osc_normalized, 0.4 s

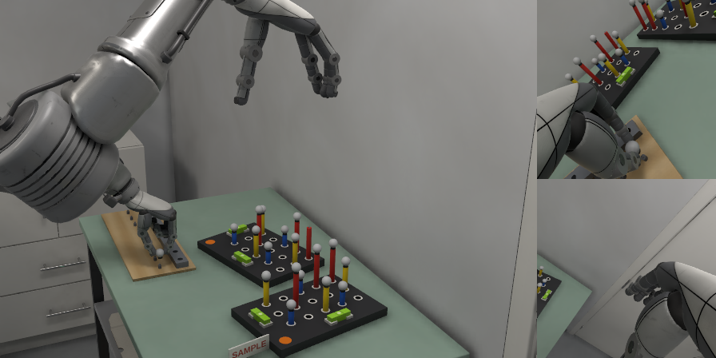R 538 -427 564, 0 0 -100, 100 0 0, 104, tips 9 -10 133, 25 112 135, 7 113 135, -11 113 131. L 506 175 57, 1 0 -100, -99 16 -1, 5, tips 16 -35 134, 17 -64 135, 7 -47 74, -11 -43 65. Base. Camera 148 -1282 792, 37 86 -36, 92 -40 0

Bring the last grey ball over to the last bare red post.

[0.001, 0.000, 0.000, 0.000, 0.000, 0.000, -1.00, 0.000, 0.000, 0.000, 0.000, 0.000, 0.000, 0.000, 0.000, 0.000, 0.000, 0.000, 0.000, 0.357, -0.124, 0.204, 0.000, 0.000, 0.000, 1.00, 0.000, 0.000, 0.000, 0.000, 0.000, 0.000, 0.001, -0.001, -0.023, 0.000, -0.008, -0.018, 0.000, 0.000, 0.000]
